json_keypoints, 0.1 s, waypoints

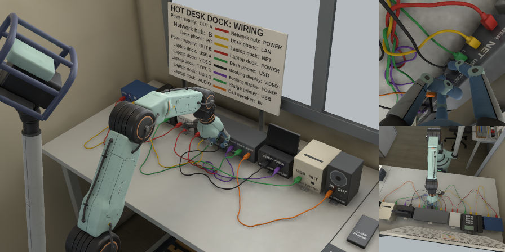R 607 42 55, 28 0 -96, 96 1 28, 33, tips 0 28 102, 19 11 147, -20 11 147. Base. Camera -504 -883 1179, 59 56 -58, 65 -76 -7
{"arm": {"points": [573.4, 42.0, 170.5, 581.6, 42.2, 47.8, 632.5, 42.5, 62.7], "thumb": [0.0, 28.1, 101.9], "index": [19.4, 11.3, 146.8], "middle": [-19.9, 11.5, 146.8]}, "base": [0.0, 0.0, 0.000]}

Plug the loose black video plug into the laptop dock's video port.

{"arm": {"points": [573.4, 41.4, 166.8, 580.5, 42.1, 44.1, 631.6, 42.2, 58.5], "thumb": [0.0, 28.1, 102.7], "index": [18.8, 11.3, 147.7], "middle": [-19.6, 11.3, 147.3]}, "base": [-0.1, -0.6, 0.000]}
